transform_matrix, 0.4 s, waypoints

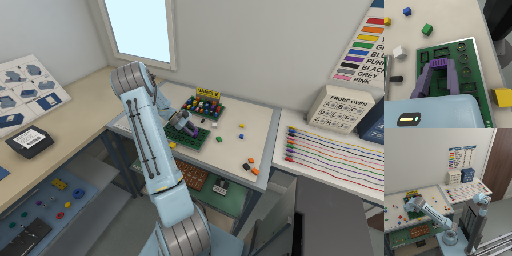R 242 -406 51, -83 -2 -55, -2 100 0, 31. Base. Head -63 43. Camera -22 111 626, 33 -65 -68, -89 -45 0
matrix: -0.554 -0.020 -0.832 0.242 -0.011 1.000 -0.016 -0.406 0.832 0.000 -0.554 0.051; gripper: 0.031
base: 0.000 0.000 0.000
head: -1.099 0.751

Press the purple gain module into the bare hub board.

matrix: -0.554 -0.020 -0.832 0.242 -0.012 1.000 -0.017 -0.406 0.832 0.001 -0.554 0.039; gripper: 0.000
